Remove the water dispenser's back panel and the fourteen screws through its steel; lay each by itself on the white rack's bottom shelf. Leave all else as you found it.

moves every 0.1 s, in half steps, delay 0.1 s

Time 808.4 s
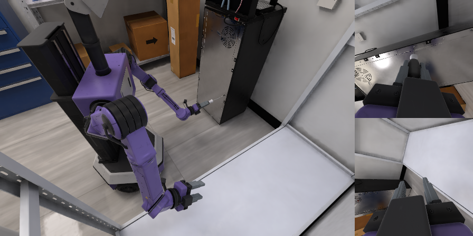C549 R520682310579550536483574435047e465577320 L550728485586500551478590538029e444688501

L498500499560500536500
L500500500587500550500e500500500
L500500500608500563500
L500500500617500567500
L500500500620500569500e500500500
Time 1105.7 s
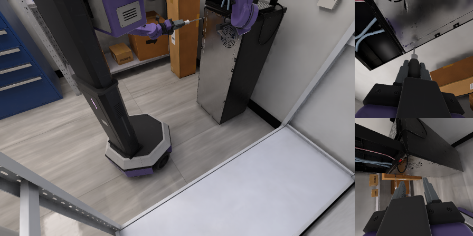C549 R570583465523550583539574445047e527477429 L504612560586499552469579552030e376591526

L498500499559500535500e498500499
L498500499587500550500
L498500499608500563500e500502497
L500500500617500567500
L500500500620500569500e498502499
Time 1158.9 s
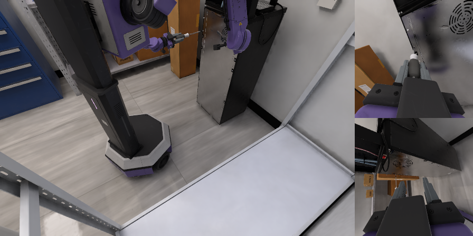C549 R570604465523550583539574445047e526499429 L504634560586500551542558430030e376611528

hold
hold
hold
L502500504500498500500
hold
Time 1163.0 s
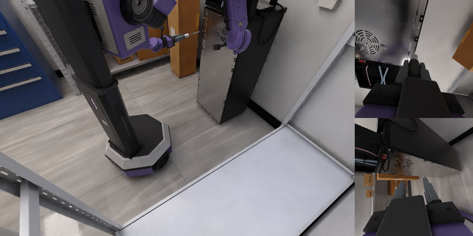C549 R570604465523550583539574445047e526499429 L504634560586500551449494586030e376612527

L499498502620498569500
L500498500620498569500e501502496
L500498500620498569500
L500498500622498570500e501500498
L500498500622498570500
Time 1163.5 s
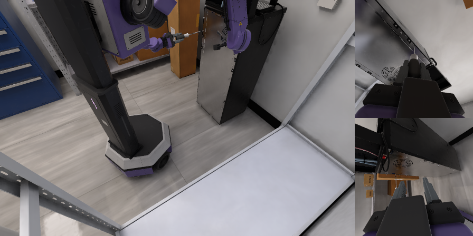C549 R570604465523550583539574445047e526499429 L504635560586500551473415546030e376612526

L500498500622498570500e501500498
L500498503620498569500e500500500
L500498503620500569500e500500500
L500500503620498569500
L499498502622498570500e500500500
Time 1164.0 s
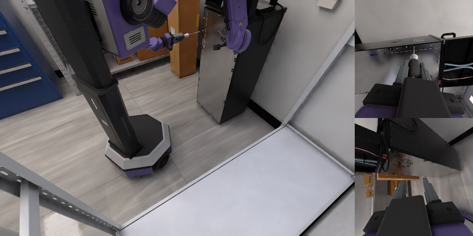C549 R570604465523550583539574445047e526499429 L504635560586500551520408467030e376612527

L500500500622498570500
L500500500622498570500e500500500
L500500500620498569500
L500498500620498569500e500500500
L500498500619498571500
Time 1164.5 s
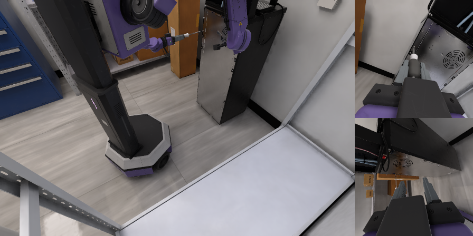C549 R570604465523550583539574445047e526499429 L504635560586500551550479416030e376611527

L499498502621498572500e501500498
L500500503616498569500
L502500504596500555500e503500500
L506500505570498540500
L506498505541498522500
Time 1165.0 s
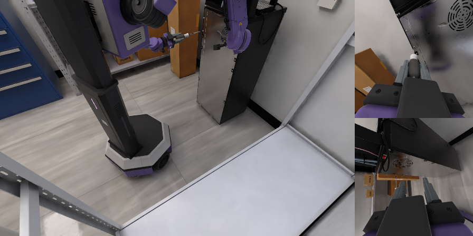C549 R570604465523550583539574445047e527499429 L504635560586500551540562433030e376611528

L505498504519498511500
hold
hold
hold
hold
L505500504460498476500
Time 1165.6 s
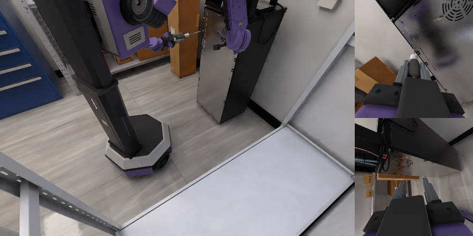C549 R570604465523550583539574445047e526499429 L504634560586500551535573441030e376611528

L506500505421500453500e505500496
L506500505387500434500e505502496
L505498506376500426500e504502495
L506498505370498424500e505502496
L506498505368498423500e505502496
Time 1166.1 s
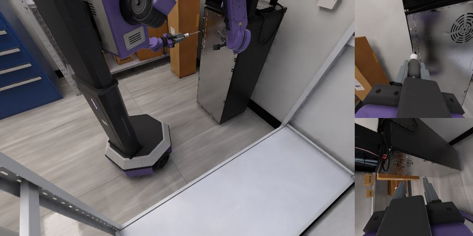C549 R570604465523550583539574445047e526499429 L504635561586500551549526417030e376611528

L506498505367498421500e505502496
L505500506367500421500e505502496
L506500505367498421500e505502496
L506500505367498421500e505502496
L506500505367498421500e505502496
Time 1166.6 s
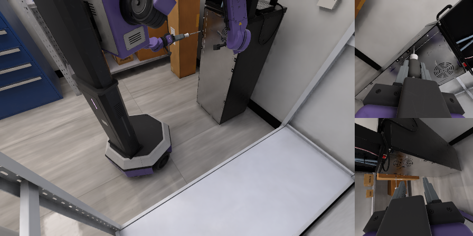C549 R570604465523550583539574445047e526499429 L504634561586500551537431438030e376612527

L505500506367500421500e504500498
L505498506368500423500e504500498
L506498505368500423500e504500498
L506498505368498423500e505502496
L506498505367498421500e505502496
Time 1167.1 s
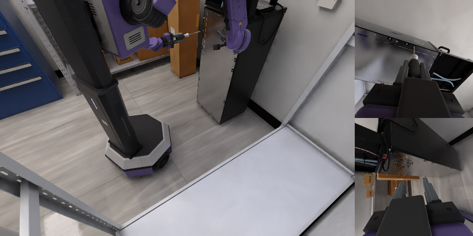C549 R570604465523550583539574445047e526499429 L504634561586500551489402519030e376612527

L506498505367498421500e504500498
L506498505367500421500e504500498
L506500505367500421500e506500499
L506500505367498421500e506500499
L506498505368498423500e506500499
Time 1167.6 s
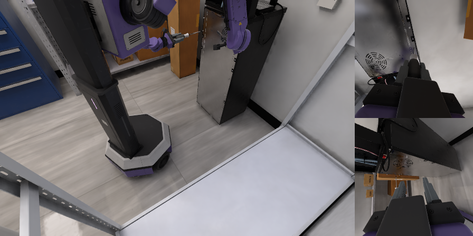C549 R570604465523550583539574445047e526499429 L504634560586500551452469582030e376612526

L506498505368498423500e506500499
L506498505368500423500e504500498
L504500505376500426500e504500498
L500500503414498448500
L497498498460498476500
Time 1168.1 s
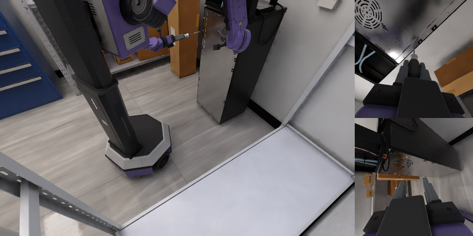C549 R570604465523550583539574445047e526499429 L504635560586500551461564566030e376612526

L497498498502498501500
L497498500528498515500
L497500500560500533500e498502499
L499500502587500550500
L500500500608498563500e500502497
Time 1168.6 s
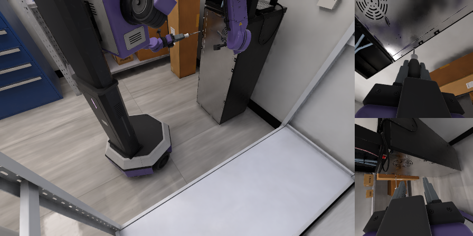C549 R570604465523550583539574445047e527499429 L504634560586500551462567564030e376612526

L500498500617498567500e500500497
L500498500620498569500
L500498500620498569500e500500500
L500500500620498569500e500500500
L499500502620498569500e500502497
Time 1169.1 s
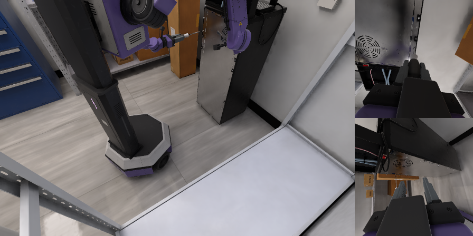C549 R570604465523550583539574445047e527499429 L503634560586500551450485585030e375612526

L499498502620498569500
L502498501622498570500e500500500
L500498500622498570500
L499498502622498570500e500500500
L499498502620500569500
